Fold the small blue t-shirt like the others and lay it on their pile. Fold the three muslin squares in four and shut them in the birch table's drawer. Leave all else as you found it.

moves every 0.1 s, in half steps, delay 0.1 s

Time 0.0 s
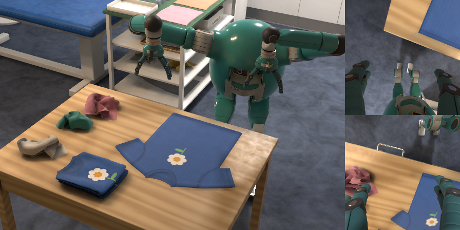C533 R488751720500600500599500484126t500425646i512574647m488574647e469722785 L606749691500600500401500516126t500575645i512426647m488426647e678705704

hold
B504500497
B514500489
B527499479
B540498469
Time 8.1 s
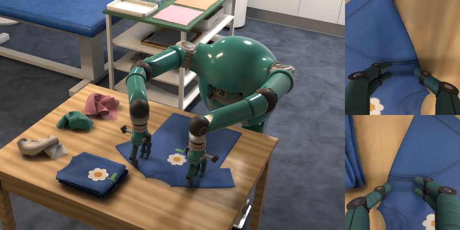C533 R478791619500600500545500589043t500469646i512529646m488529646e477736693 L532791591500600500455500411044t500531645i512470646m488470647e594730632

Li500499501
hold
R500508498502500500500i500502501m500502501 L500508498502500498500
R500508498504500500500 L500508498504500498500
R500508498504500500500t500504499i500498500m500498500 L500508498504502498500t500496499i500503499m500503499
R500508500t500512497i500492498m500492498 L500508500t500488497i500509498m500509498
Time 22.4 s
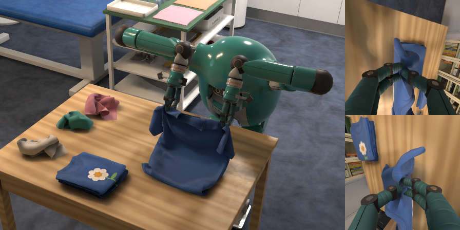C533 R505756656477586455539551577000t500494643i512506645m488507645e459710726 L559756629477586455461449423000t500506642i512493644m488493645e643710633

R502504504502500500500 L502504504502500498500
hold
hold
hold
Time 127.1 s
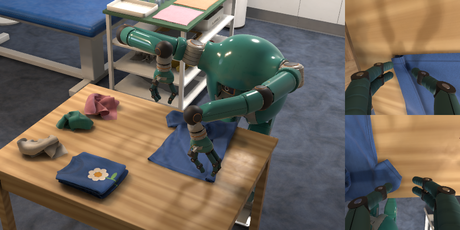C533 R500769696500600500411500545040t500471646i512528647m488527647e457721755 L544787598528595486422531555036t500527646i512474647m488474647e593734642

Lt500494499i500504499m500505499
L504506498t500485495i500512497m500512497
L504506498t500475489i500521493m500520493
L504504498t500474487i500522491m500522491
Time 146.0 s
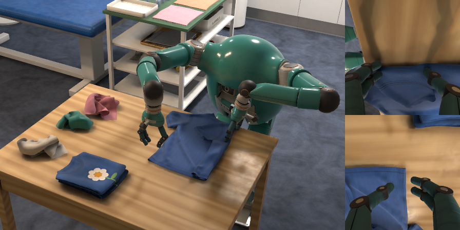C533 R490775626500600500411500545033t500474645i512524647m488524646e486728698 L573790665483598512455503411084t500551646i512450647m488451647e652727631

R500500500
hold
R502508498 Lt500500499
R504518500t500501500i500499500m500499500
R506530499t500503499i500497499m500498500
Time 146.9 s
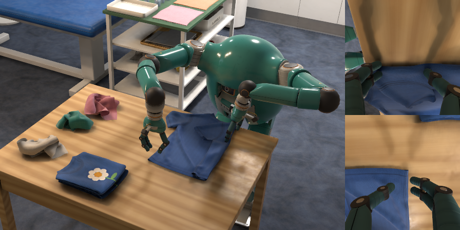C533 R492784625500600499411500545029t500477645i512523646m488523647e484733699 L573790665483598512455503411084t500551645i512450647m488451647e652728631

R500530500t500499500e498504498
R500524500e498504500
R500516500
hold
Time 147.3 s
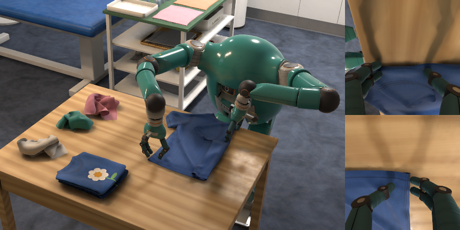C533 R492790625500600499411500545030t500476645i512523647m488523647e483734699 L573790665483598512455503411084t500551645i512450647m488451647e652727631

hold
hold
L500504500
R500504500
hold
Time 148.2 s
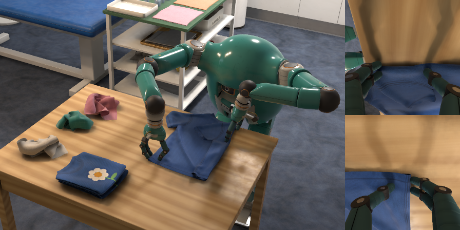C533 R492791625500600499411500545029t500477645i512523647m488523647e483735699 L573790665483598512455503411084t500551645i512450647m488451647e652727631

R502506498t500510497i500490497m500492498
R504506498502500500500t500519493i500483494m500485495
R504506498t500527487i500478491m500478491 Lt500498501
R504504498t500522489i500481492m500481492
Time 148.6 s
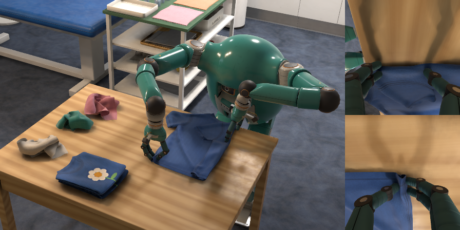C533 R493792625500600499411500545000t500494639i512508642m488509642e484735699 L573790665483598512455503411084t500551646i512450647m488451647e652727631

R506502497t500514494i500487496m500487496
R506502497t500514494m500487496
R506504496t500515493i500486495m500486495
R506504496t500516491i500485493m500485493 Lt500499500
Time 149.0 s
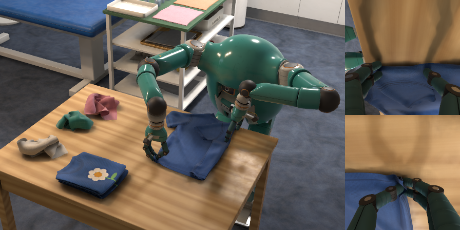C533 R494792624500600500411500545000t500495640i512507643m488508643e485735698 L573790665483598512455503411084t500551646i512450647m488451647e652727631

R506504497t500517491i500484493m500484493 L500504500
R506506497
hold
Rt500518490i500483492m500483492 Lt500499500
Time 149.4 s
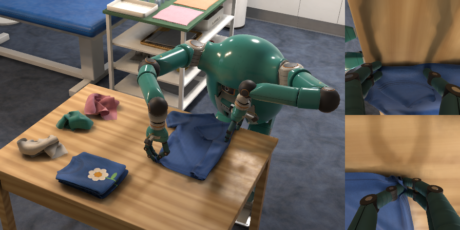C533 R495792624500600499411500545000t500495641i512507644m488508644e485735698 L573790665483598512455503411084t500551646i512450647m488451647e652727631

hold
hold
R500506500i500482491m500482492
Rt500518489 Lt500499500
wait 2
R502498498
R504490498502500502500
R506480496503502506500t500519489 Lt500499500
R505474494503502508500m500482491
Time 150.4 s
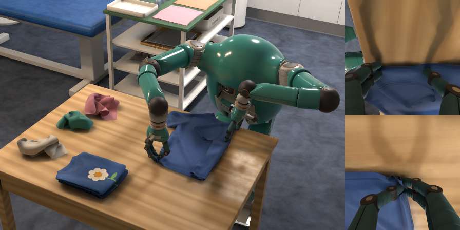C533 R495790624499600501411499545000t500495641i512507644m488508644e487734697 L573790665483598512455503411083t500551645i512450647m488451647e652727631

R509474493505500508500i500482491
R511476493505500508500
R515480493503500510500
R519482490501500512500
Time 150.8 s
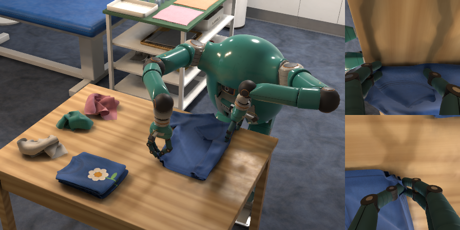C533 R497785622493600503411492545000t500495641i512507645m488508645e492731694 L573790665483598512455503411083t500551645i512450647m488451647e652727631

R525484486499500514500i500481491
R527486486499500514500
R527490486499500514500t500520488m500481491
R527494486501500514500 Lt500499500
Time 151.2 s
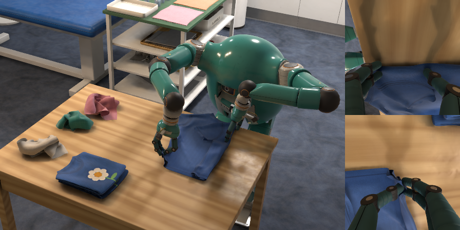C533 R502782620483599503412484545000t500495642i512506645m488507645e499729690 L573790665483598512455503411083t500551645i512450647m488451647e652727631

R527500486501500516500i500481490 Lt500500501
R527504486499500516500 Lt500500501
R527508484499500516500m500481490 Lt500500501
R527512484499500514500 Lt500500499
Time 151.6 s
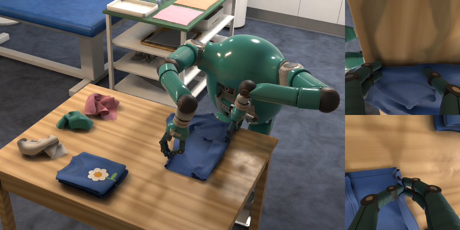C533 R508782617472596503415474545000t500495642i512506645m488507645e508729686 L573790665483598512455503411084t500551646i512450647m488451647e652727631

R525514486499498514500
R521516488499498512500
R519520488501500510500
R517522489501500508500 Lt500500501
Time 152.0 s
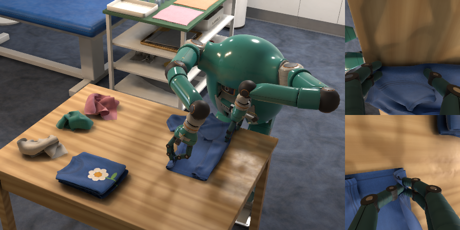C533 R513785614463593503417466545000t500495642i512506645m488507645e516732683 L573790665483598512455503411084t500551645i512450647m488451647e652727631

R513520493
R508516495498500502500
R502508498500500502500 L500504502
hold
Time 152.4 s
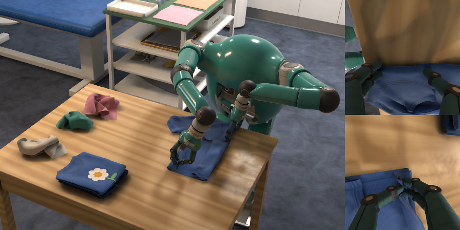C533 R515789612460592503419463545000t500495642i512506645m488507645e519734682 L573790665483598512455503411084t500551645i512450647m488451647e652727631

hold
R496498500497500494500 L500504500
R490496503497500486500
R483494508498500478500 Lt500499501
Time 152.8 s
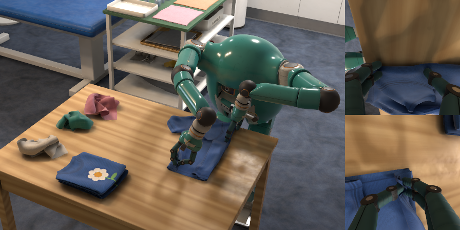C533 R514788613462593502418465545000t500495642i512506645m488507645e516733683 L573790665483598512455503411084t500552645i512450647m488451647e652727631

R481494508498500472500
R481494508496500472500
R481498510494498472500 Lt500499500
R481504510494498474500
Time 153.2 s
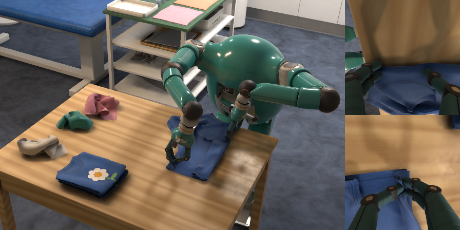C533 R511787614480598500413483545000t500495642i512506645m488507645e504732687 L573790665483598512455503411084t500551646i512450647m488451647e652727631

R479508510494500476500
R485510507494500482500
R488508505497500486500 Lt500499500
hold
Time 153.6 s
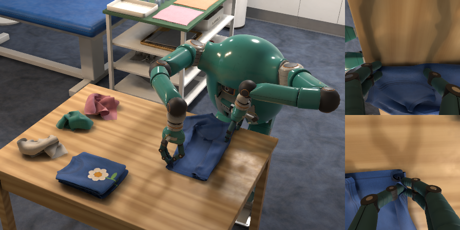C533 R508789616495600495411498545000t500495642i512506645m488507645e495734692 L573790665483598512455503411084t500551646i512450647m488451647e652727631

R496502500
hold
Lt500499500
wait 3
Lt500499500
Rt500518489i500483491m500483491
R502502500t500516492i500486493m500486493
Rt500514493i500487494m500487494
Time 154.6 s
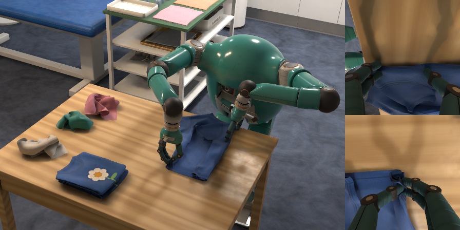C533 R507789616498600495411500545000t500495642i512506645m488507645e494734692 L573790665483598512455503411084t500551645i512450647m488451647e652727631

Rt500508497i500492497m500492497
R500502498t500496501i500503500m500502500
R502502498t500490503i500508501m500507501
Rt500488503i500510501m500509501
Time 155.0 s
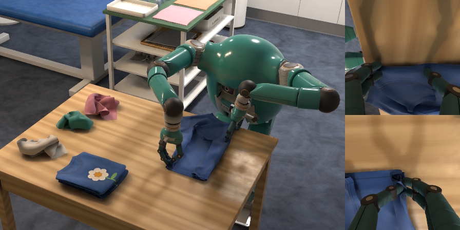C533 R507789616498600495411500545001t500491643i512509646m488509645e495734691 L573790665483598512455503411084t500551645i512450647m488451647e652727631

R504502500t500489502i500510501m500509501
R506502497
R508502495i500503500
R511500493500500498500m500502500
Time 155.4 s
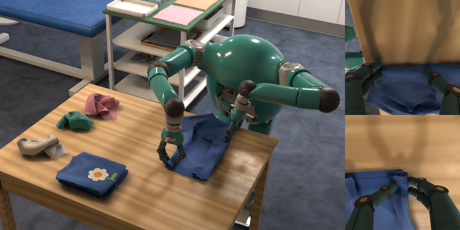C533 R508790616498600495411500546021t500480645i512518647m488518646e495735691 L573790665483598512455503411084t500551645i512450647m488451647e652727631

R519500490498500498500i500501500
R525500486t500499500i500501500m500501500
R529500484498500498500i500501500m500501500
R531500483t500499500i500501500m500502500
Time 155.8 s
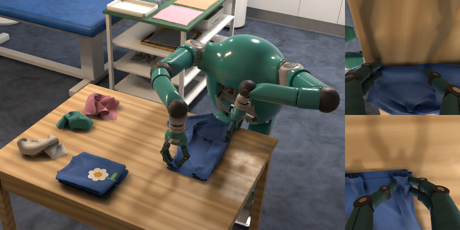C533 R514789613499600494411502545023t500479645i512519647m488519646e499735689 L573790665483598512455503411084t500551645i512450647m488451647e652727631

R529500484498500498500t500499500i500501500m500501500
R525500486t500498500i500502500m500501500 Lt500499501
R519500488498500500500t500499500i500501500
R513496493t500498500i500502500m500502500
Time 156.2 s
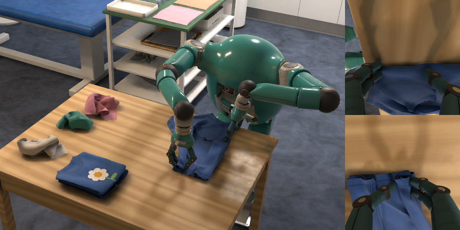C533 R519789610500600493411503545026t500478645i512521647m488521646e504735687 L573790665483598512455503411084t500551646i512450647m488451647e652727631

R508488497
R506474501500500502500t500497500i500503500m500503500
R506460503500500504500
R506454505502500504500t500498500i500502500m500503500
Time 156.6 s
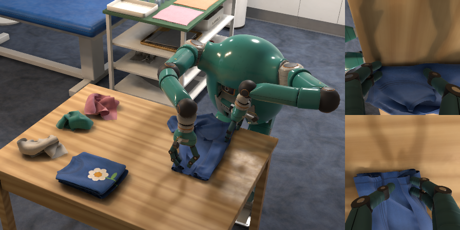C533 R521784610498600493411502545031t500475645i512523647m488523647e506732686 L573790665483598512455503411084t500551646i512450647m488451647e652727631

R504460506
R502472504t500499500i500501500m500501500
R500486502 Lt500499500
hold
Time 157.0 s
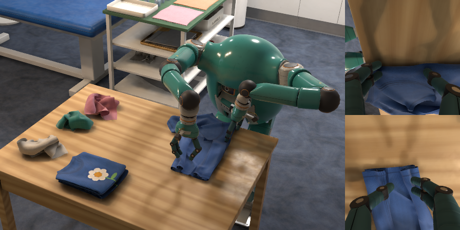C533 R521778611497600494411501545034t500474645i512525647m488525647e507729687 L573790665483598512455503411084t500551646i512450647m488451647e652727631

hold
R495496514
R491490533502500500500
R485484556504500500500
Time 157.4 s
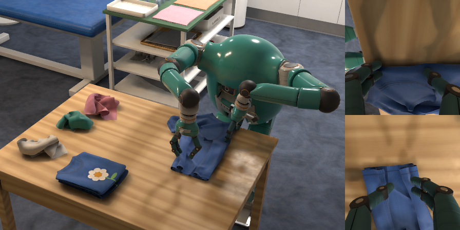C533 R520777614497600494411500545034t500474645i512525647m488525647e503728689 L573790665483598512455503411084t500551646i512450647m488451647e652727631

R482480570504500498500
R480480576504500498500 Lt500500499
R483482578506500497500
R485484580506500497500
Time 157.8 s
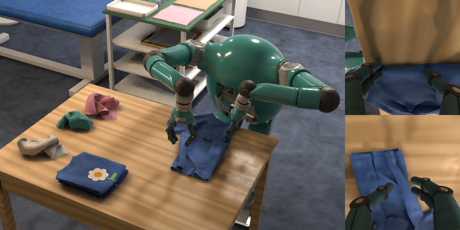C533 R516772630498600496411500545034t500474645i512525647m488525647e487725699 L573790665483598512455503411084t500551645i512450647m488451647e652727631

R487486579506500497500 L500502500
R489492579506500497500e452486552 Lt500499501
R489496577 L500504500
R489496577504500498500
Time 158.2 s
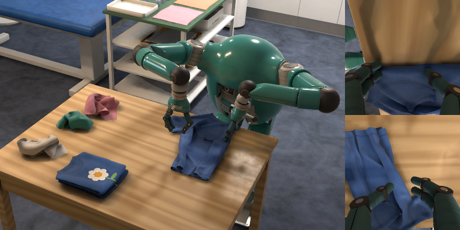C533 R514770647499600499411500545034t500474645i512525647m488525647e476722710 L573790665483598512455503411084t500551645i512450647m488451647e652728631

R491498579
R493502579
R495502579
R497502581
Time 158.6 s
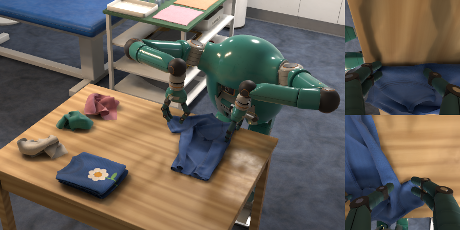C533 R512770662499600499411500545034t500474645i512525647m488525647e469722719 L573790665483598512455503411084t500551645i512450647m488451647e652728631

R499504580
R499508580e475494560
R499510578
R499508564
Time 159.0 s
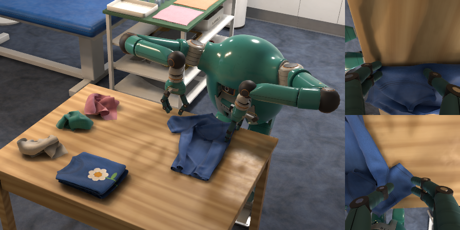C533 R512772682499600499411500545034t500474645i512525647m488525647e462721736 L573790665483598512455503411084t500551645i512450647m488451647e652727631

R502506546
R502504524 Lt500499501
hold
hold
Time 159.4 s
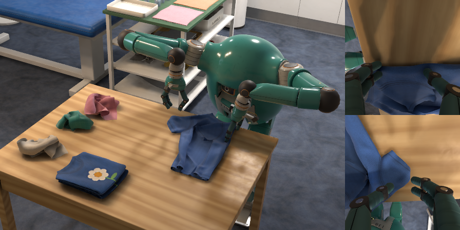C533 R512773688499600500411500545034t500474645i512525647m488525647e460721740 L573790665483598512455503411084t500551646i512450647m488451647e652727631

hold
L500504502
R498502500
R496512502
R494524504t500501500i500499500m500499500 L500504500
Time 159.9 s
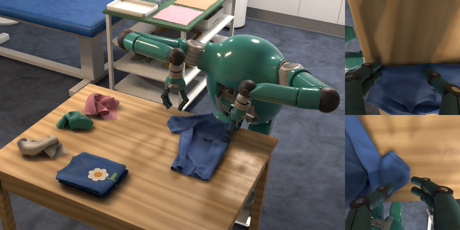C533 R512773688499600500411500545034t500474645i512525647m488525647e460722741 L573790665483598512455503411084t500551646i512450647m488451647e652727631

R491536507 Lt500499500
R491544509500498498500
R493546507
R496542504
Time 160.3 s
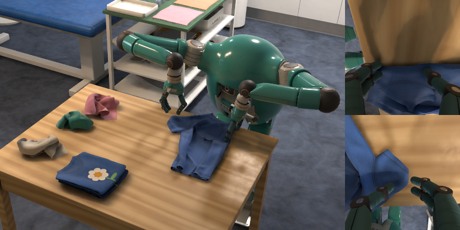C533 R510781690500600500411500545032t500475645i512524647m488524647e458725743 L573790665483598512455503411084t500551646i512450647m488451647e652727631

R498538502
R498532500e500508498
R500524500e500500500
R502516500e500502498
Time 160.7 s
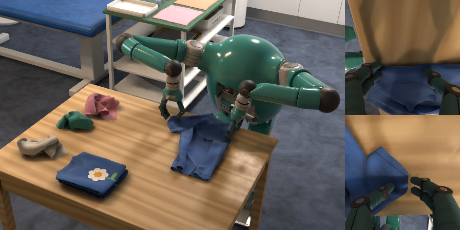C533 R510789690500600500411500545032t500475645i512524647m488524647e458727743 L573790665483598512455503411084t500551646i512450647m488451647e652727631

R500508500
Lt500500499
hold
hold
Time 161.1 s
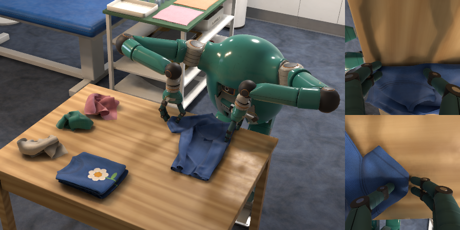C533 R510790690500600500411500545032t500475645i512524647m488524647e458728743 L573790665483598512455503411084t500551645i512450647m488451647e652727631

hold
R500502498
R500504498 Lt500500501
R500504500 L500504500
R500504500 Lt500499501
R500504500
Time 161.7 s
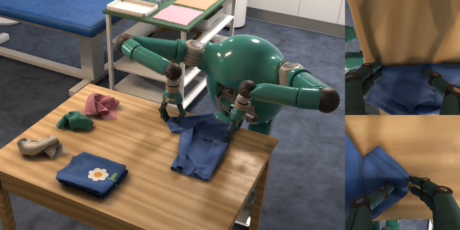C533 R510791690500600500411500545032t500475645i512524647m488524647e458728743 L573790665483598512455503411084t500551645i512450647m488451647e652727631

R500506500t500502500i500498500m500497500
R500504500502500500500t500505499i500495499m500496499
R500504500t500502500i500497500m500498500
R502504500t500504499i500496499m500497499
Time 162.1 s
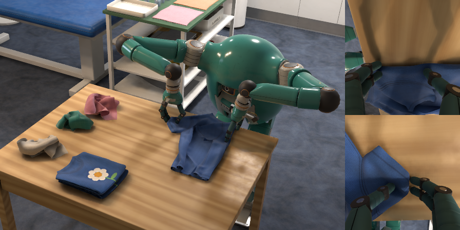C533 R510791690501600500411500545027t500478645i512521646m488521646e458728742 L573790665483598512455503411084t500551645i512450647m488451647e652727631

R502504500t500514495i500489496m500489497
R502504498t500524490i500481493m500480493
R502502498t500525488i500479492m500479492
R502500498t500518492i500484494m500484494
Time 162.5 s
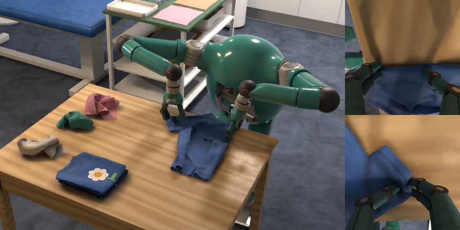C533 R510792690500600501411500545000t500494639i512508642m488508642e458729741 L573790665483598512455503411084t500551645i512450647m488451647e652727631

R502502500i500486495m500487495
R502504498t500515492i500485494m500486494
R504506498t500516491m500485493
Ri500484493
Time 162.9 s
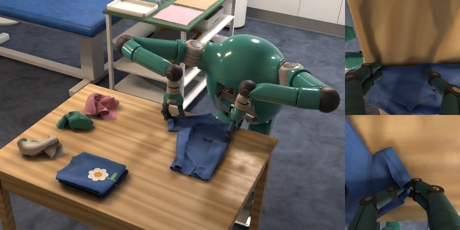C533 R511792690500600501411500545000t500495640i512507643m488507643e458729741 L573790665483598512455503411084t500551645i512450647m488451647e652727631

R502504500m500485493
Rt500517491
Rm500484493
hold
Rt500517490i500483492
Rm500483492
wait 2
Rt500518490
R500502500
R496494504
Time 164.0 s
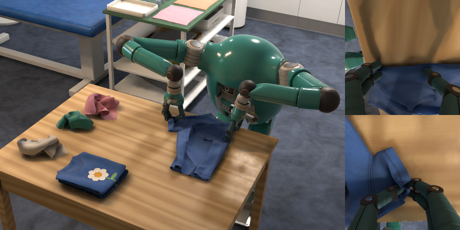C533 R511792690500600500411500545000t500495641i512507644m488508644e458729741 L573790665483598512455503411084t500551645i512450647m488451647e652727631

R493484509500502500500i500482492
R491472513m500482491
R493462513t500519489i500482491
R497458508i500482491
